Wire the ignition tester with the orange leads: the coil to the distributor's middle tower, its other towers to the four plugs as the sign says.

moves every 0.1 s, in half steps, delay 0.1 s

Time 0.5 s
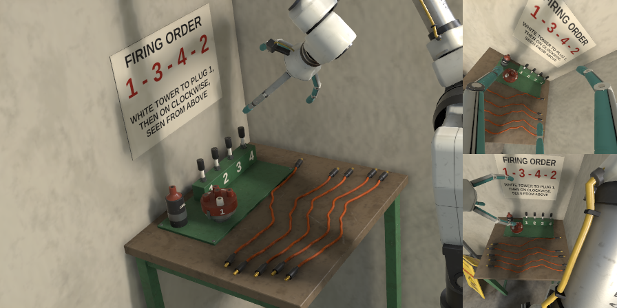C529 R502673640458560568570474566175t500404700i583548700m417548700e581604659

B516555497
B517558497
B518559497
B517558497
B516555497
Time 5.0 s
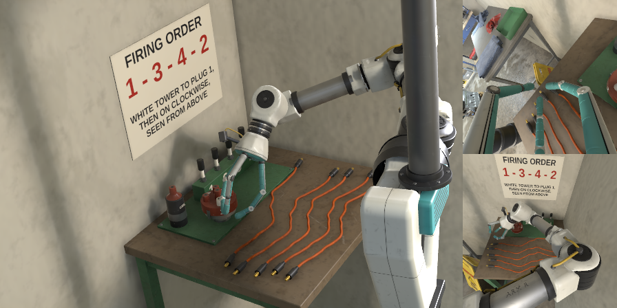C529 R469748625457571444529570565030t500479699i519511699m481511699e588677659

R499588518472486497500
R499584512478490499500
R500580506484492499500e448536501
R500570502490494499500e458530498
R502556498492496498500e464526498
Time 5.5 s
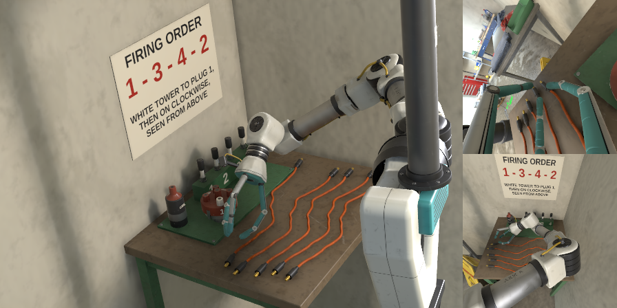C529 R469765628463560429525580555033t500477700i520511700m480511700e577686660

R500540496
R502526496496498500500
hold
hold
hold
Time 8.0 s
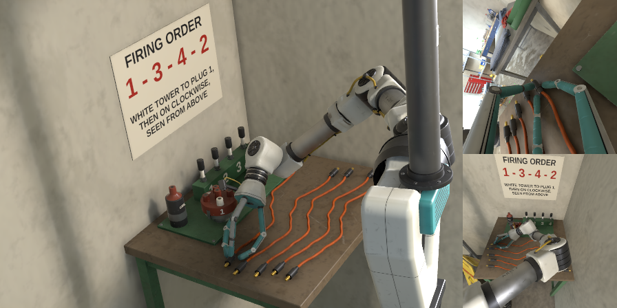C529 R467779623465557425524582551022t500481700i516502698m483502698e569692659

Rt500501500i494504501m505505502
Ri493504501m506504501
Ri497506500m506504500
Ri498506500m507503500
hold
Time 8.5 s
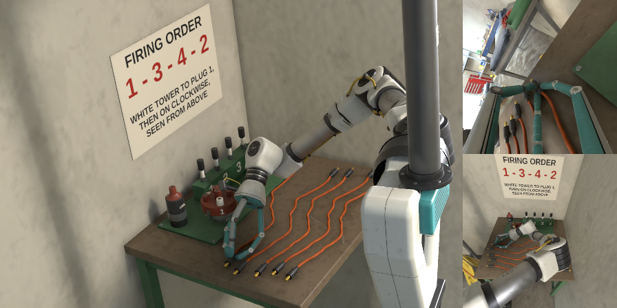C529 R467779623465557425524582551015t500482700i512500699m489500699e569693659

Rt500504499i494504500m504504500
Rt500508498i488501498m508501498
Rt500509497i487500497
Ri488500497m509500497
hold
Rt500507498i489500497
hold
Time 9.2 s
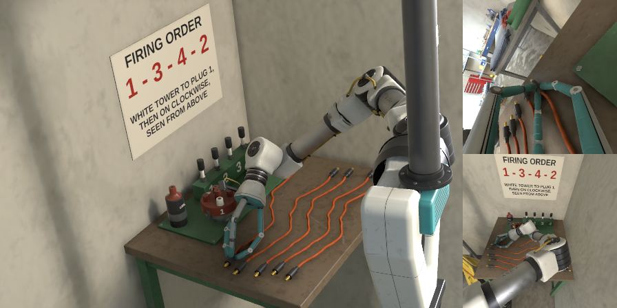C529 R467779623465556425524583551012t500483699i512500699m491500699e569693659

hold
R502502496504500498500
R502496496506500496500
R502484496512500491500
R502470498515500487500
R502454500523500481500t500507498i487497496m510497496
R502442504529502476500t500507498i486494495m512494495
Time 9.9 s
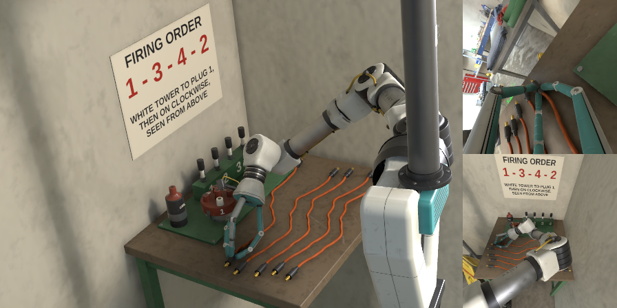C529 R467778622466560428526580554011t500485699i511502699m491502699e569690659

R502438508533502474500t500507498i485492494m514493495
R505438512537502472500t500508498m515493494e488448501
R503438514539502472500e480454499
R503440514540502470500i484492494
R501440518540504470500t500507498i484492493
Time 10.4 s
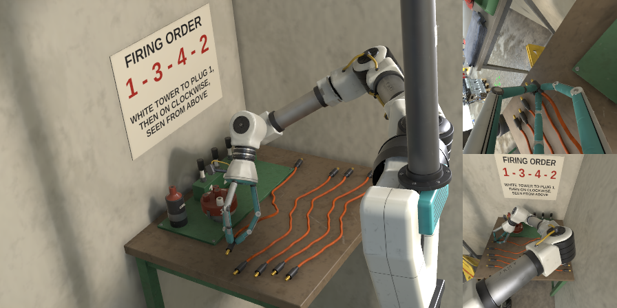C529 R468767626479581445540558571010t500486699i511502699m491502699e568678660

R501440520540504470500
R501440526543504472500e451446489
R500440532543504474500e449454487
R498442538543504474500
R496442540543504474500
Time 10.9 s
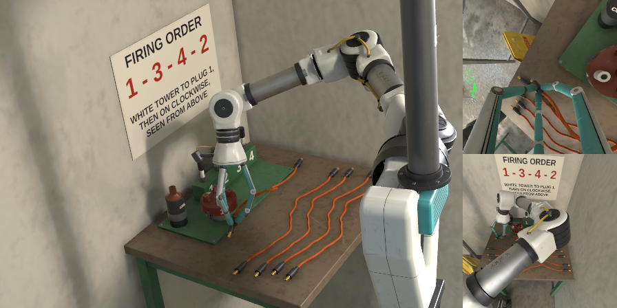C529 R470758632495595469550530581010t500486699i511502699m491502699e559667658

R494442542543506474500
R494444544545506474500
R492446546545504476500e434460471
R491450549543504478500e439472473
R483460555541504480500
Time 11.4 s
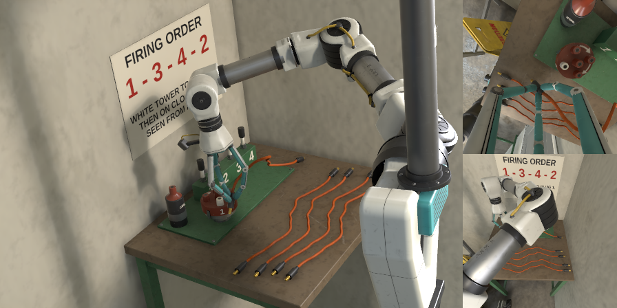C529 R470746644514599502556491582010t500486699i511502699m491502699e546656653

R477470561539504480500
R468480570537504480500
R460490574535502482500
R456498576533502484500
R456504574531502486500
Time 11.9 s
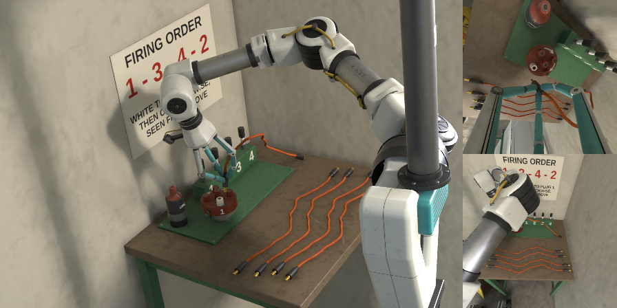C529 R465740660529592527555461574010t500486699i511502699m491502699e531652646

R463510564528502491500
R471516552522500493500
R480520535516500495500t500506498i484491493m516494493
R489520521
R494516508e486524497
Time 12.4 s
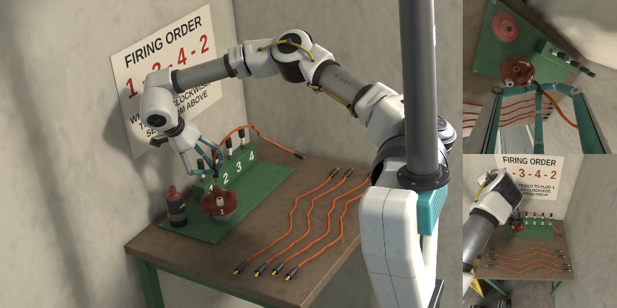C529 R458742674536583542552445565010t500486699i511502699m491502699e518656639

R500510500504498500500e494524504
R502504498
hold
hold
hold
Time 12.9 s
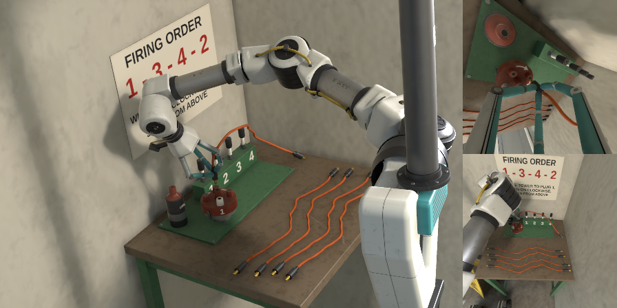C529 R457744676536582544551443564010t500485699i511501699m491501698e517659639

R500498494504500500500m514494494
R500500492510500501500
R497502490514500501500
R497502490514500501500
R500500494510500499500
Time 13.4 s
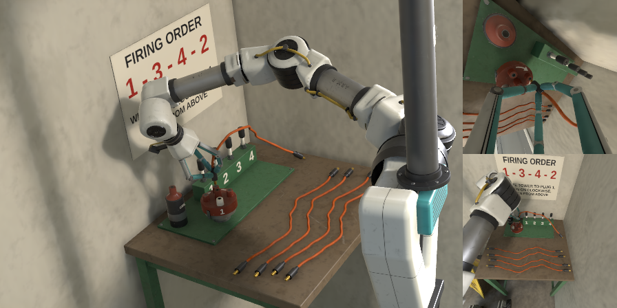C529 R457745675536580548551440562010t500485699i511501699m491501698e516659638

hold
R502498496
R502498496502500500500
hold
hold
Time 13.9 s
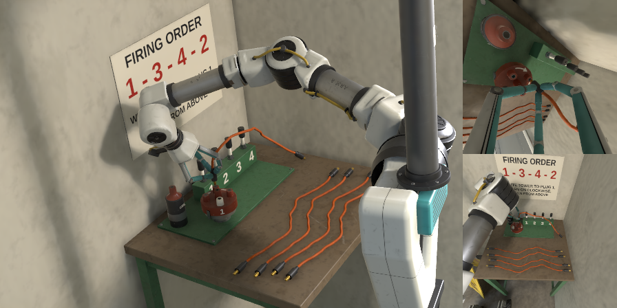C529 R457745675536578551551438559010t500485699i511501699m491501698e515658638

hold
hold
hold
R502498498
R502502498
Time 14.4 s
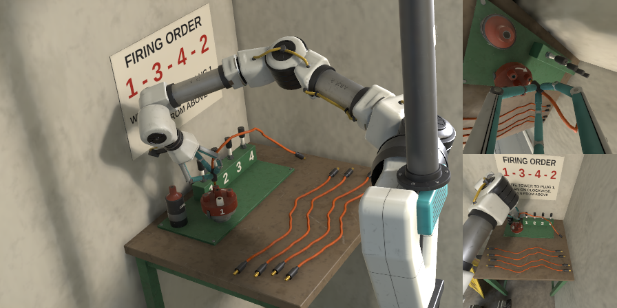C529 R457745675536578551551437559010t500485699i511501699m491501698e515658638

R502504498
R502506498
R502508498
R502508496
R502506496
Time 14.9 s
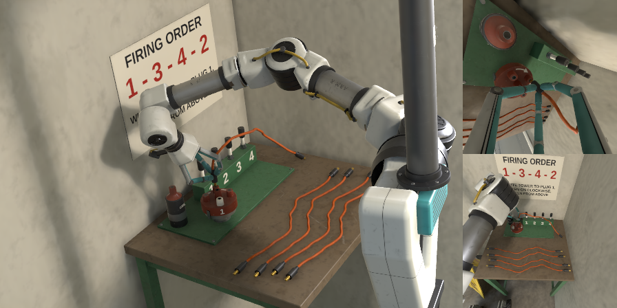C529 R457747675536578551551437559010t500485699i511501699m491501698e515659638

R502504496
R502504498
hold
hold
Rt500507498i483492493m514493494
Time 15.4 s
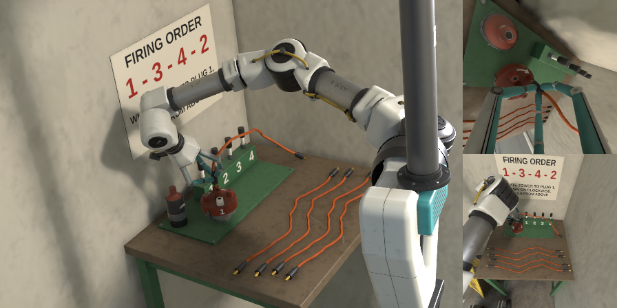C529 R457748675536578551551437559010t500486699i511501699m491502698e515660638

hold
hold
hold
hold
R502504498t500510497i477488489m519489491
R500508498t500511497i476488488m520488490
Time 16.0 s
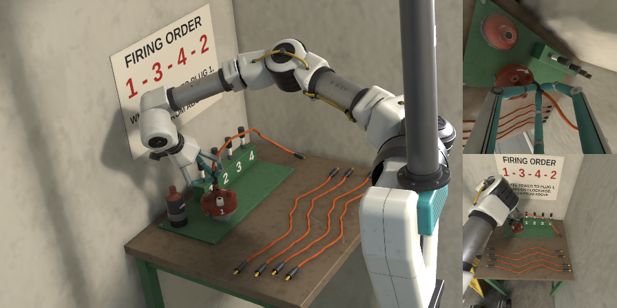C529 R457748675536578551551437559010t500486699i511502699m491502698e515660638

R500516496i476487488
R500520496m521488490
R500524494
R500528494
R498530496
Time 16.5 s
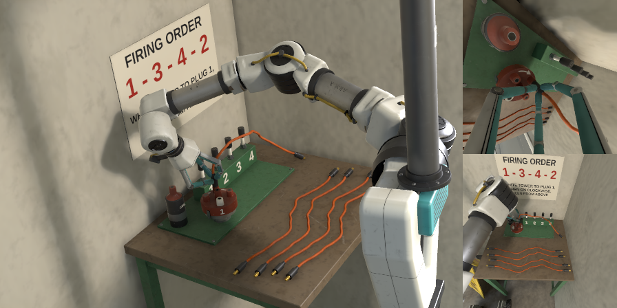C529 R457750675536578551551437559009t500487698i511501699m491501698e514661637

R498530496t500507498i480489491m517489492
Rt500503499i488496497m510495497
Rt500500499i490496497m508495497
R502522500m508493498
Rt500499500
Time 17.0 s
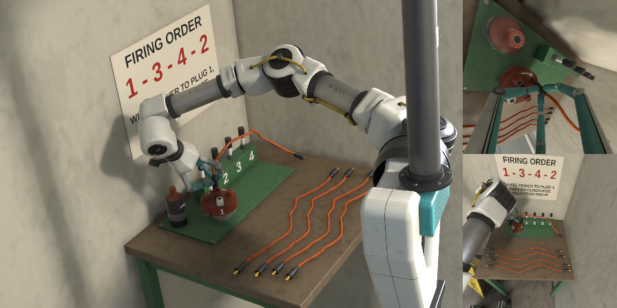C529 R456752674536577552551437558011t500491697i512509699m491509698e513663637

hold
hold
hold
hold
hold
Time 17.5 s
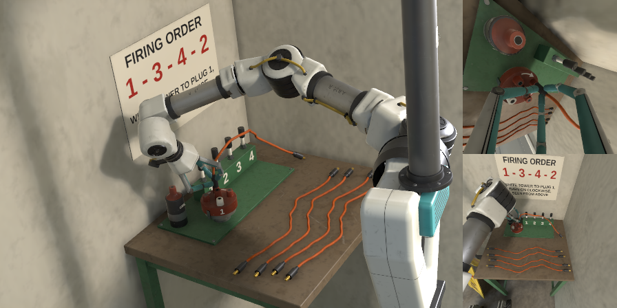C529 R456752674536577552551437558013t500490697i512509699m491510699e513663637

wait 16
R506512502
R506504504
R508498504
R506494504
R506496502t500497501i494496498m504496499
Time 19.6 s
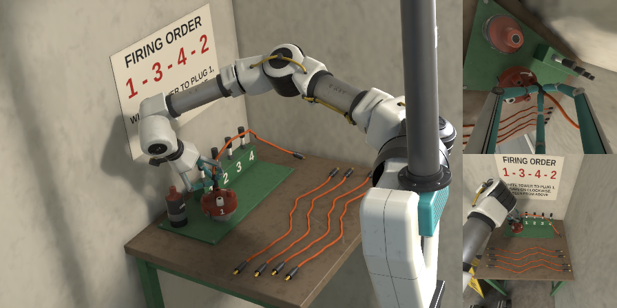C529 R456751675536577552551437558010t500489697i512506699m491506699e513663637

Rt500492501i502503499m495502500
Rt500489502i508507501m490507501
Rt500490502i509507501m488507501
Rt500495501i507505501m491505501
Ri503501500m497502500
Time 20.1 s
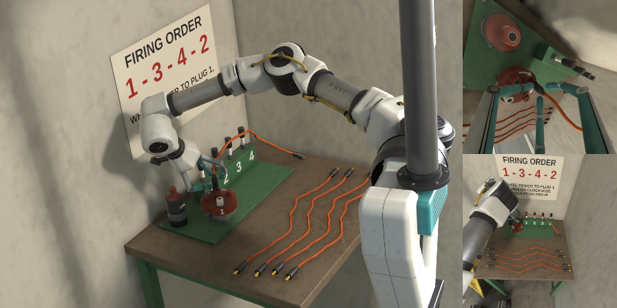C529 R457752675536578551551437559029t500478699i518510700m483510699e514662638

hold
Rm501500500
Ri499500500
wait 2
R500494496
R498488492
R493476486498500500500
R489466477496500502500
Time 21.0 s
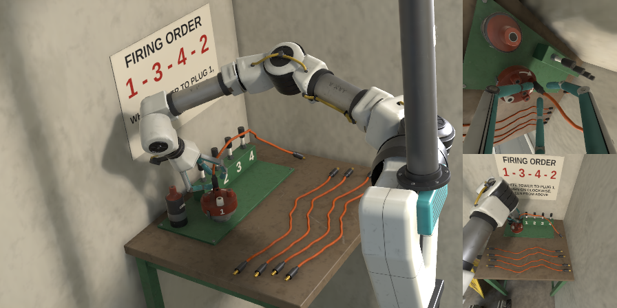C529 R457751675536578551551437559034t500477700i520512700m480512700e514662638

R488456467492500504500
R492452456488500509500
R499456446481500513500
R509462439475500517500
R521474437467498522500
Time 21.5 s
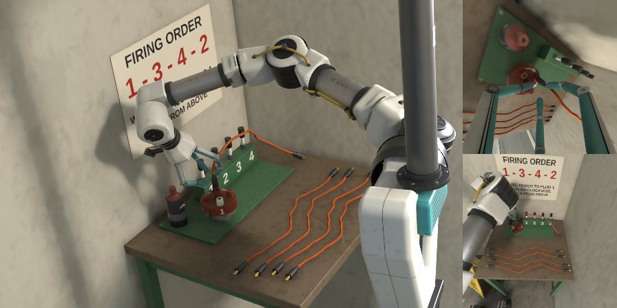C529 R454743668533583546554444563034t500477700i520512700m480512700e516657638

R529482434463498524500
R535490434461498526500
R535492434459498526500
R535494434459498526500
R535498436459498526500
